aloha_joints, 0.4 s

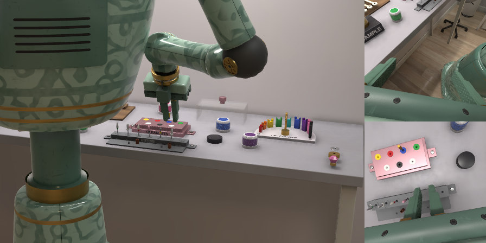R joints -12 29 -18 112 31 -91 85, 322 -307 75, 32 -18 -93, -49 -87 0, 15. L joints 7 36 -38 84 107 -59 94, 333 148 61, 9 -77 -63, -98 5 -20, 110. Torso joints 517. Base. Camera -1159 29 554, 92 -23 -31, -24 -97 2
[0.121, 0.632, -0.655, 1.460, 1.868, -1.038, 1.639, 1.00, -0.208, 0.507, -0.318, 1.952, 0.544, -1.592, 1.477, 0.14, 0.517, 0.000, 0.000, 0.000]

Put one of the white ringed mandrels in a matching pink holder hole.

[0.121, 0.633, -0.655, 1.461, 1.867, -1.037, 1.640, 1.00, -0.245, 0.502, -0.350, 1.891, 0.456, -1.471, 1.469, 0.14, 0.517, 0.000, 0.000, 0.000]
